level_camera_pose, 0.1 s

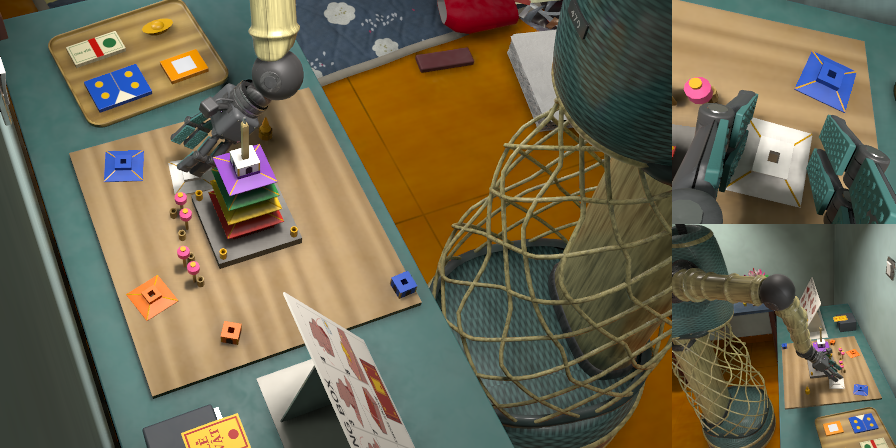R -166 1394 1063, -66 73 -18, -26 1 97, 53. Camera 1478, 6 83 55, 100 -7 0
R459848516434573482474501597053

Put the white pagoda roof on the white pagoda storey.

R458849516434573482474501597053
